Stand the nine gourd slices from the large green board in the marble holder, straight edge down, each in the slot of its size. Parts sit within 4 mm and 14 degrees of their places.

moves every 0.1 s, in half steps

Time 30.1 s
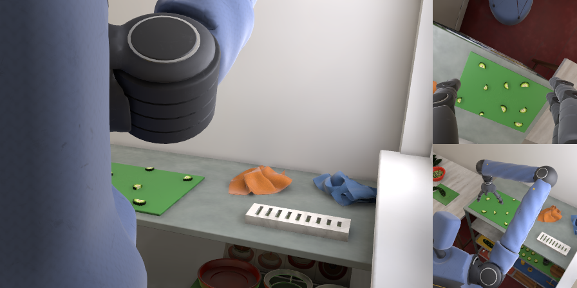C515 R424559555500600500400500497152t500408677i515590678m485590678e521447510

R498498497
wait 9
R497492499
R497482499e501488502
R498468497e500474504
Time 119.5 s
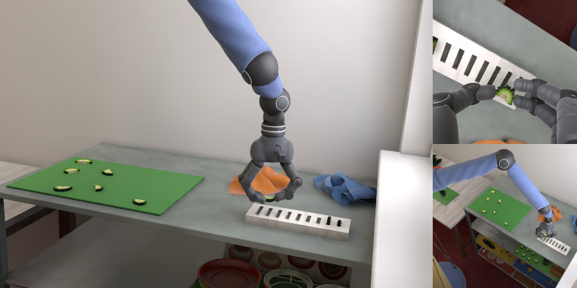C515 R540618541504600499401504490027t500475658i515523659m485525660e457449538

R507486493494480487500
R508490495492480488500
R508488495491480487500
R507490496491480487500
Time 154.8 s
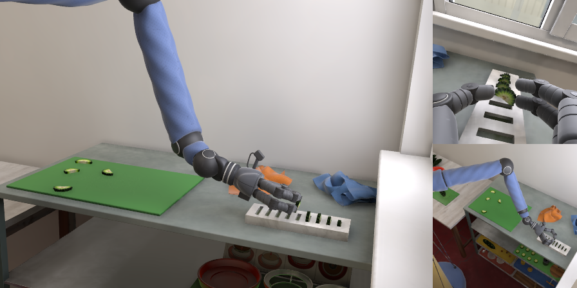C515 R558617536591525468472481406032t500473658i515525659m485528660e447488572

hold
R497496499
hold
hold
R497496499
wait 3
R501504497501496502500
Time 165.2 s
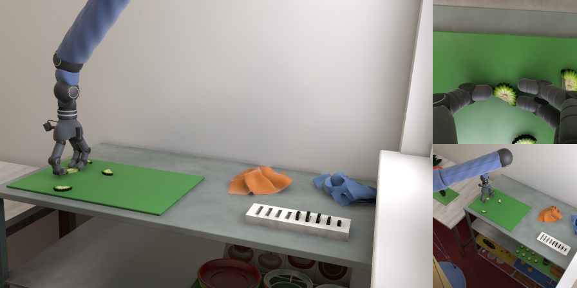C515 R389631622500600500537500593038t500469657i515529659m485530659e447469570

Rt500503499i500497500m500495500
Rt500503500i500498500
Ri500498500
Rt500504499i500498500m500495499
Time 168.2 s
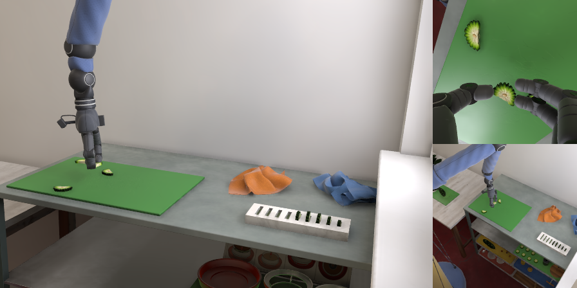C515 R414618600513599494482508598033t500471659i515525659m485527660e438437566

R550490467489466490500t500503499
R550490467488466489500
R550490470488466489500
R552490469486464490500
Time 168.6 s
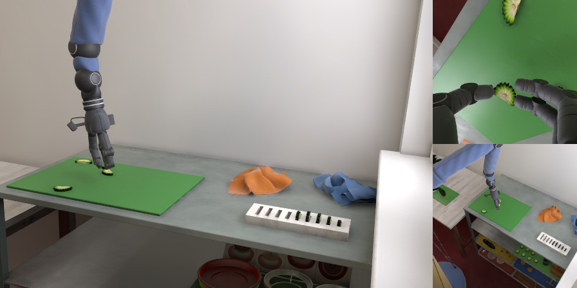C515 R426617594522597491459518589032t500471659i515525659m485527660e435433567

R552490469486464490500
R550492467485466491500
R549494469485466491500
R551494472484468489500e486504523
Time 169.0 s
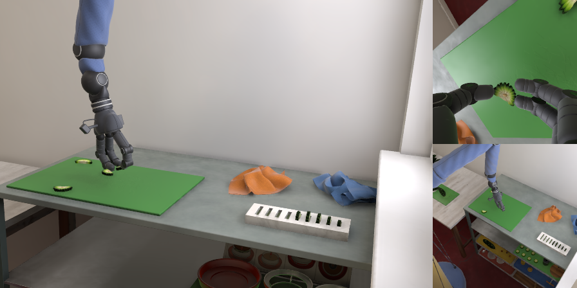C515 R437616588531594487439530573032t500471659i515525659m485527660e433431570

R551492472482468490500e486506526
R549492473480468491500
R548492471480468491500
R550494470480468491500
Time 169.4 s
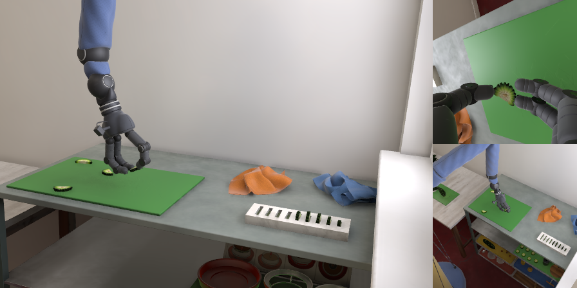C515 R448615582540590483426543552032t500471658i515525659m485527660e429431574

R553494471480468491500
R549494473480470491500
R549494473478470492500
R551494472477470494500
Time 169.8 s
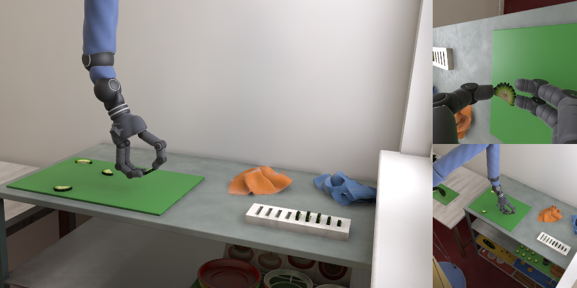C515 R460614577550584480420554526032t500471658i515525659m485527660e428433578

R551494472477472494500
R551494472476472492500e495528525
R551496472474472493500e495530525
R551496472474472493500e498532523
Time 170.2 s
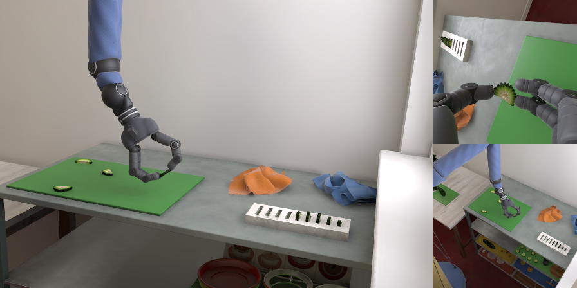C515 R471613572558578476420560498032t500471658i515525659m485527660e426437582

R552496474474474493500e501534521
R552496474472474494500
R551498472473474496500
R553496471472476494500
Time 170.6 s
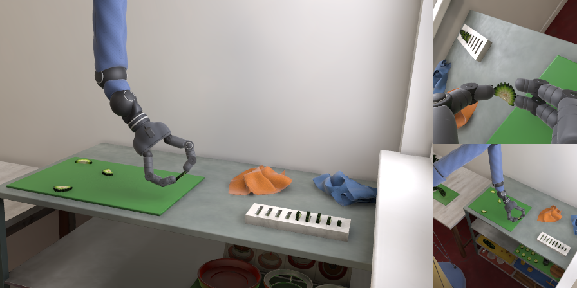C515 R482613567566570473425559471032t500471658i515525659m485527660e425442586

R553494471471476495500
R552496474471476495500
R554498473471478495500
R554498470468478495500
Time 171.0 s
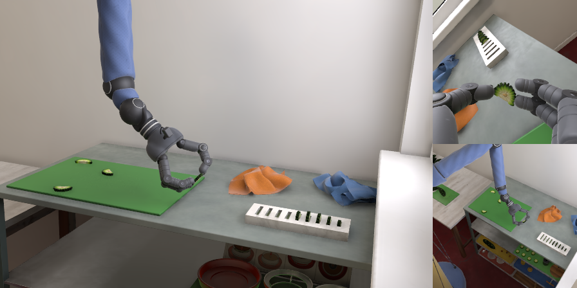C515 R494612561573562470434552446032t500471658i515525659m485527660e426449589

R554496473468480495500
R554498473469480496500
R555498474469482496500
R555498471468482495500
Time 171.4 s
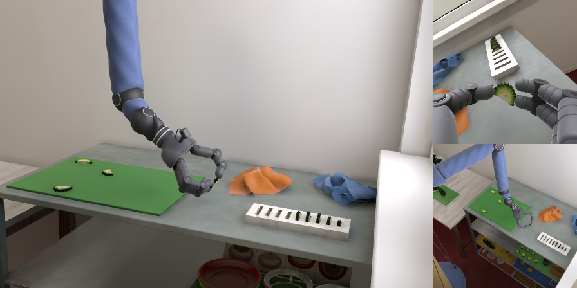C515 R507612556579552467444539427032t500471658i515525659m485527660e428457590

R555500471468482495500e517558501
R557500470467484497500e518558498
R557500470467484497500e524556489
R558500472467486497500
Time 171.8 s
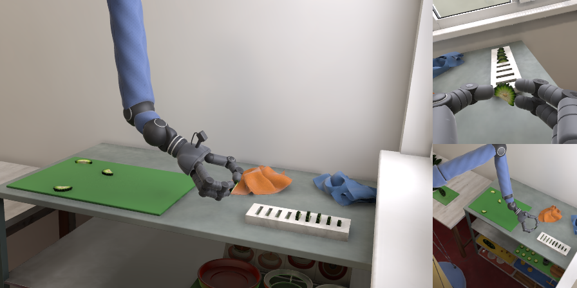C515 R519612551584542466454520413032t500471658i515525659m485527660e431467590

R560500471466486496500
R560500471468488495500
R560502471469488496500e545554455
R558504472472490497500e547556448
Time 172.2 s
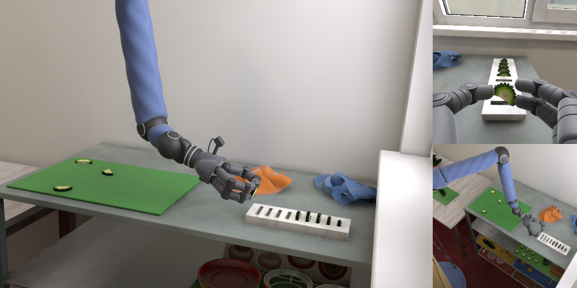C515 R532613545588531464462499407032t500471658i515525659m485527660e438478584

R554506473476492496500
R550502475479494497500
R547504477483494496500
R544506479488496496500
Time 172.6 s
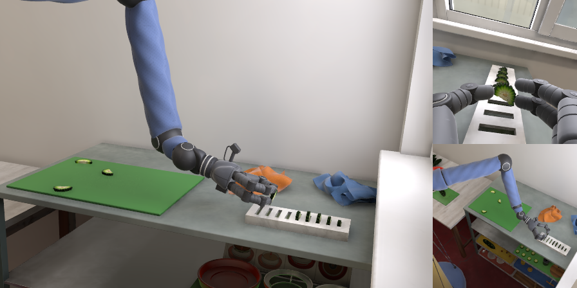C515 R544614541590523463466485407032t500471658i515525659m485527660e444486578

R539508480493498497500
R531506485
R521506489499498498500t500502500
R512502492t500501500
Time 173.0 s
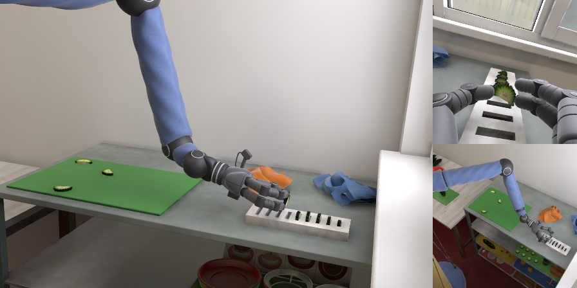C515 R551616538591521463467482407032t500471659i515525659m485527660e447491574

hold
hold
hold
hold
R501504497503498501500
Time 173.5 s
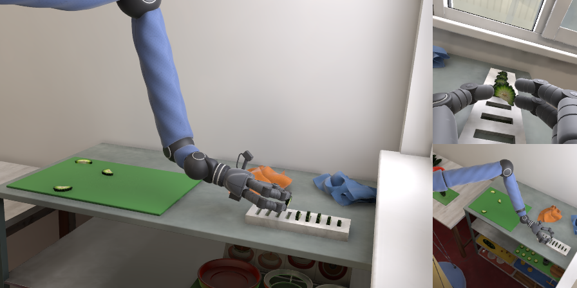C515 R552616537591520464467482407032t500471659i515525659m485527660e447492573

R502512496503496501500
R504516495503496501500
R502514496503496501500
R503508498
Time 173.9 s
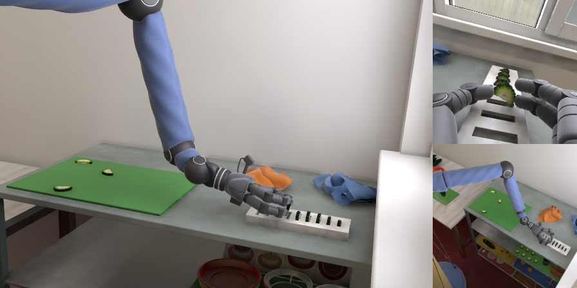C515 R553620537592521466469483406032t500471659i515525659m485527660e448494571

R503504498500498500500
R502502496
R501502497
R501500497
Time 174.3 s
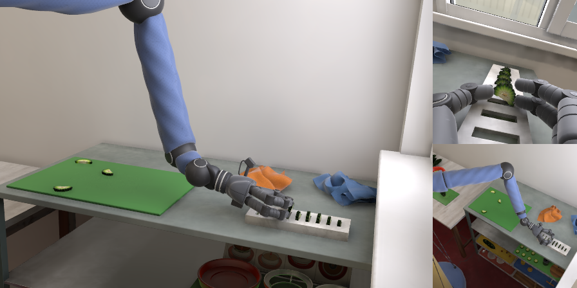C515 R554621537592521467470483406032t500471659i515525659m485527660e449495570

R499500498
R496502498
R496502498
R494500499
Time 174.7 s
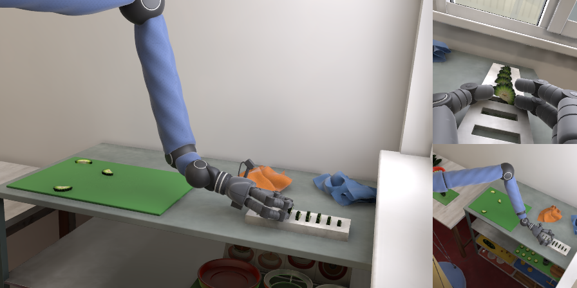C515 R553622537592521467470483406032t500471659i515525659m485527660e449496569

R494498502
hold
R497498499m500498499
R497498499t500501500m500499500
Rt500499500i500501500m500501500
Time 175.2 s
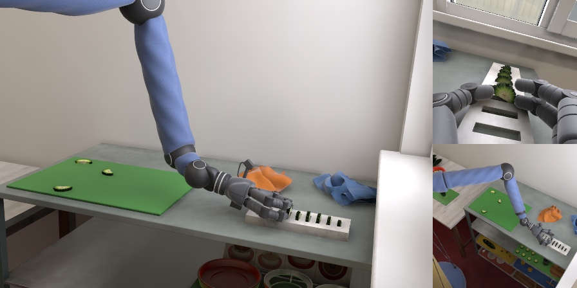C515 R553622537592521467470483406033t500471659i515525659m485527660e449496569

Rt500498500i500503500m500502500
R496498498t500497500
Rt500498500
Rt500497500i500503500m500504500
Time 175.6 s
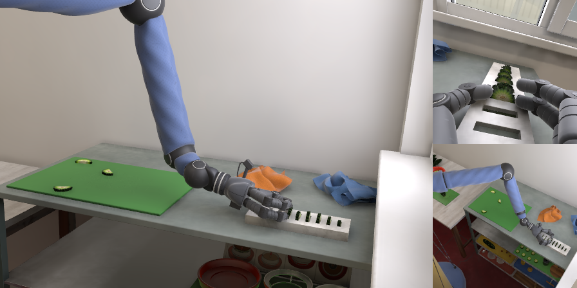C515 R553622537592521467470483406037t500468659i515527659m485529660e449496569

R497494499t500497500i500505501m500505500
R496492500m500505500
hold
R496496498m500500499
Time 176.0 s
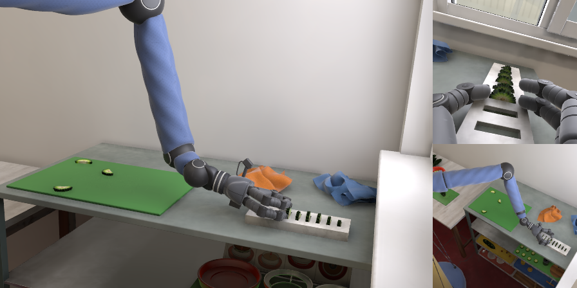C515 R552622538592521467470483406045t500466659i515532660m485534660e449495570

Rm500499500
hold
R499496498m500499500
R499490498
R496482498t500497502i500506505m500505505
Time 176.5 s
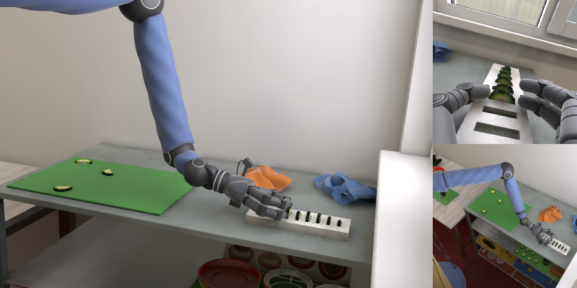C515 R552621538592521467470483406045t500465659i515532660m485533660e449495570

R484472501501500502500t500496503
R471464507502500506500t500497503
R455462515505500516500e467434545
R440464517512502526500e453410556
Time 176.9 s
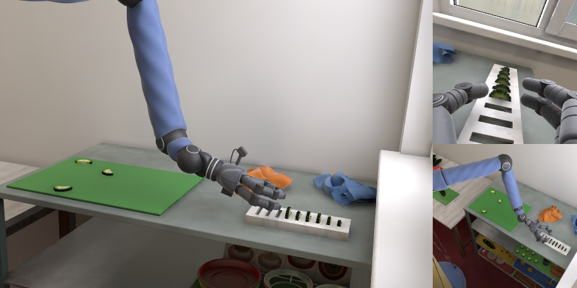C515 R545615540590529469472484405054t500462663i515538665m485538665e443485578

R428468521514504534500e443394558
R422472519518504539500
R416476521524504544500
R411478521526508548500
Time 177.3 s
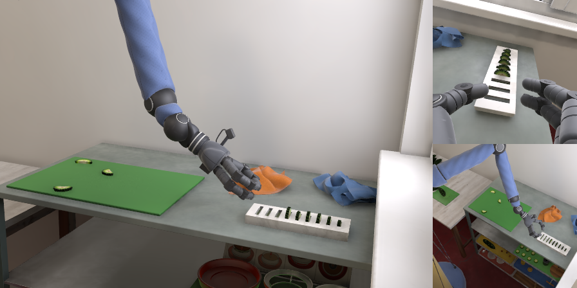C515 R528611544578556473474490404054t500462663i515538665m485538665e430461589

R408482524527510549500
R408486524526510548500
R409488525528510546500
R408490526527512545500
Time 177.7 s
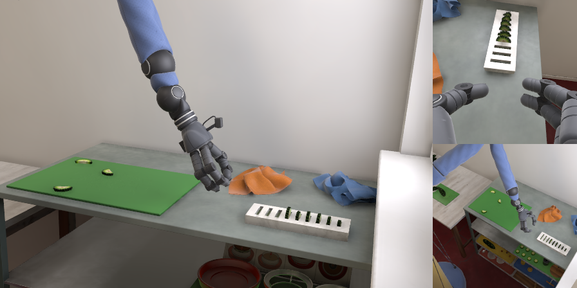C515 R508609549554582481469499405054t500462663i515538665m485538665e421440589

R405492526525514546500
R402494525524516544500
R400496526522516541500
R399498527519518537500
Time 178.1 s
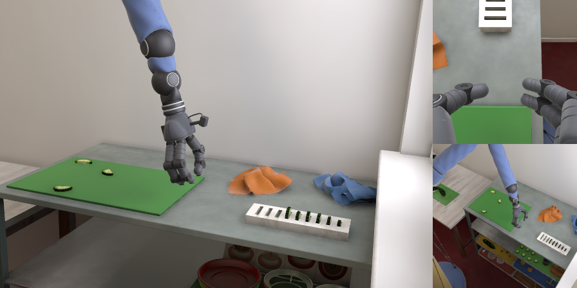C515 R486609555527596490458503409054t500462663i515538665m485538665e419427582

R397500528518518536500e514480470
R394502528516520532500
R388504529513520527500
R384506530510522522500
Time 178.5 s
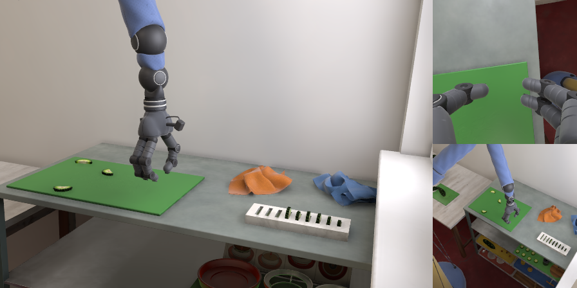C515 R463610561506600498444502417054t500462663i515538665m485538665e420420576

R382506531508522516500
R381508534504522509500
R380510532500522504500e493500507
R379512533501522502500e491506513
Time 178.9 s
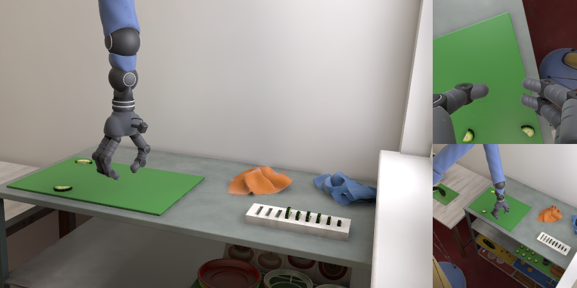C515 R438612568501600500431501427054t500462663i515538665m485538665e419417575

R377514531501522502500e497510514
R381516529499522503500e501516516
R384518527498522501500
R390520526500520500500
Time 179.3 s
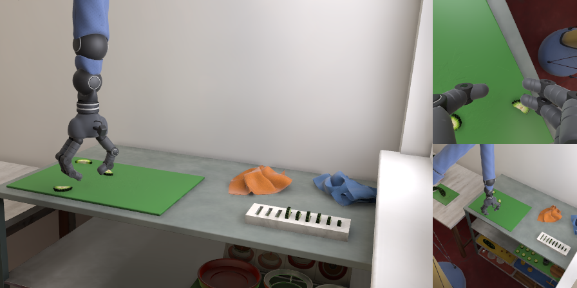C515 R413616575500600500420500439054t500462663i515538665m485538665e417419578

R402520525500516500500
R420522520500514500500
R440522515501510502500
R462522508e514538515
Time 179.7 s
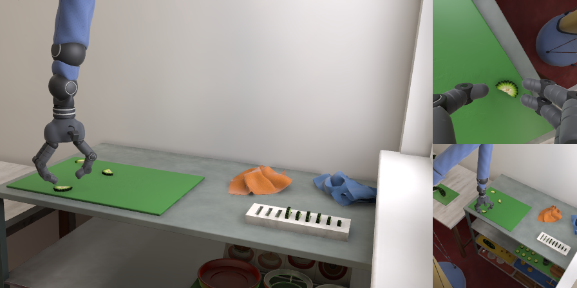C515 R397622579500600500415500447054t500462663i515538665m485538665e420427582

R478518502
hold
R496498498500500500500
hold
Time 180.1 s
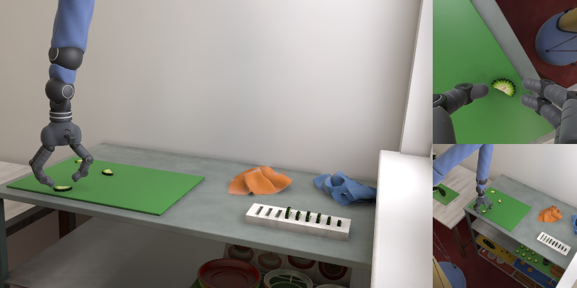C515 R396624579500600500415500447054t500462663i515538665m485538665e421430583

hold
R499508498t500500499i500499498m500498498
R502520499500502500500
R502522499
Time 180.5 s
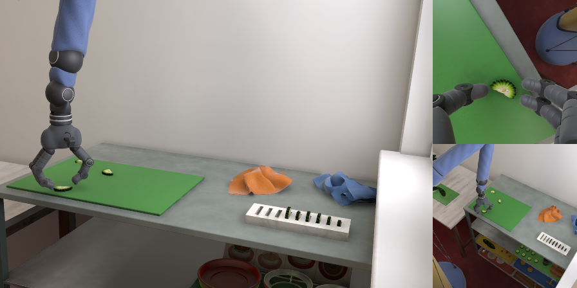C515 R396627580500600500415500448052t500462662i515537663m485536663e422432584

R502518499
R501514497
R500512496
hold
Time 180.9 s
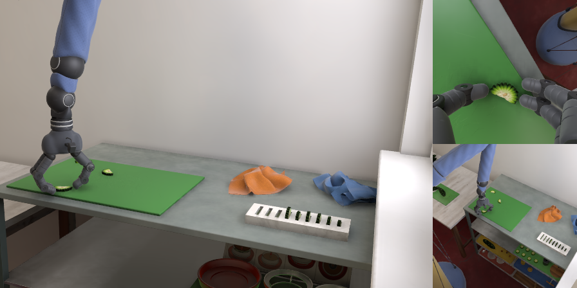C515 R396630580500600500415500448052t500462661i515537663m485536663e424437584

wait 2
R498500497
R498502497
hold
Rt500501501
Rm500501500
hold
